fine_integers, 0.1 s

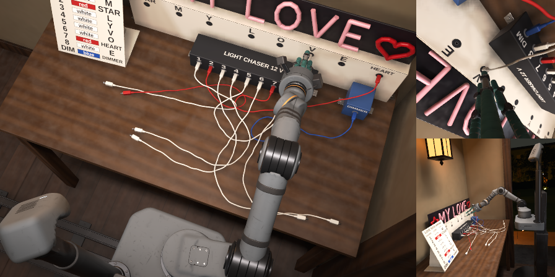R 771 -120 182, 86 2 -50, -50 -1 -87, 26. Base. Camera -75 -123 1522, 34 14 -93, 35 -94 -1
77057,-11984,18212,-16033,15600,-9005,2557,0,0,0

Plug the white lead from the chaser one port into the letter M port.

74808,-7811,18523,-16711,14568,-8402,2560,9,0,0
